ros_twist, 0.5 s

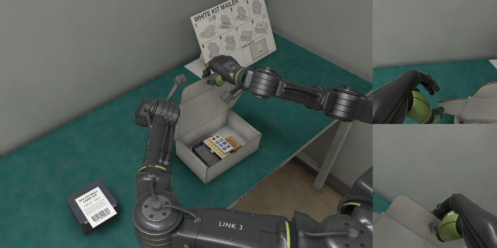R 640 4 289, 56 -1 -83, 83 1 56, 0, tips 15 40 123, 23 53 125, 6 53 125, -9 40 58, -21 40 53. L 650 184 225, 16 -48 -86, -94 -33 1, 34, tips 15 -22 125, 24 -71 125, 6 -71 125, -10 -40 67, -22 -39 60. Base. Camera -11 595 989, 55 -43 -71, -61 -79 0

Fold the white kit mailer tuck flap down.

right_twist: {linear: {x: -0.033, y: 0.001, z: -0.022}, angular: {x: 0.00, y: -0.69, z: 0.02}}
right_gripper: {position: 0.000}
right_thumb: {thumb_x: 0.000, thumb_y: 0.000, thumb_z: 0.000}
right_index: {index_x: 0.000, index_y: 0.000, index_z: 0.000}
right_middle: {middle_x: 0.000, middle_y: 0.000, middle_z: 0.000}
right_ring: {ring_x: -0.001, ring_y: 0.002, ring_z: -0.002}
right_little: {little_x: -0.001, little_y: 0.002, little_z: -0.002}
left_twist: {linear: {x: -0.001, y: 0.000, z: 0.000}, angular: {x: 0.00, y: 0.00, z: 0.00}}
left_gripper: {position: 0.034}
left_thumb: {thumb_x: 0.000, thumb_y: 0.000, thumb_z: 0.000}
left_index: {index_x: 0.000, index_y: 0.000, index_z: 0.000}
left_middle: {middle_x: 0.000, middle_y: 0.000, middle_z: 0.000}
left_ring: {ring_x: 0.000, ring_y: 0.000, ring_z: 0.000}
left_little: {little_x: 0.000, little_y: 0.000, little_z: 0.000}
cmd_vel: {linear: {x: 0.000, y: 0.000}, angular: {z: 0.000}}
